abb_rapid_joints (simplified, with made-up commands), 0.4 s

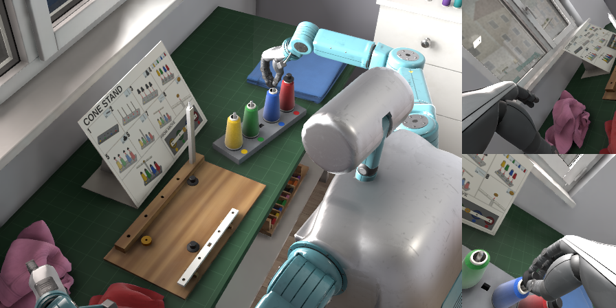R joints 88 66 -75 79 66 -59 32, 618 -490 906, 0 0 -100, 97 -26 0, 9, tips 15 33 124, 25 57 125, 6 57 125. L joints 24 52 28 105 76 -80 -18, 515 459 996, 34 -14 -93, -88 31 -36, 96, tips 15 12 123, 21 -106 124, 4 -106 125. Torso joints 226. Base. Camera -173 812 2034, 43 -59 -69, -81 -59 0
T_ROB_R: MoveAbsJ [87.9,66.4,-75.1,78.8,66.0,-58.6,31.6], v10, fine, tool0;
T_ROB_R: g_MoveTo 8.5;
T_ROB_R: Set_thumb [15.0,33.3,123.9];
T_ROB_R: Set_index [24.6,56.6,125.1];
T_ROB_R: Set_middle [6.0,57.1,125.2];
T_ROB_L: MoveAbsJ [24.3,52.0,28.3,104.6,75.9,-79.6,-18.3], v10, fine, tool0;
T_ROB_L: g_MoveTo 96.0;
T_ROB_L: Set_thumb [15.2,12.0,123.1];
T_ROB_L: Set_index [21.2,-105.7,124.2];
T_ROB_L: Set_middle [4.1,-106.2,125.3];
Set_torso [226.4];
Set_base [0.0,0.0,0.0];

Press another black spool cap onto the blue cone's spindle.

T_ROB_R: MoveAbsJ [86.2,67.2,-75.2,79.2,65.8,-56.9,31.8], v40, fine, tool0;
T_ROB_R: g_MoveTo 0.0;
T_ROB_R: Set_thumb [16.8,45.0,120.2];
T_ROB_R: Set_index [23.2,51.0,123.2];
T_ROB_R: Set_middle [5.6,52.0,123.4];
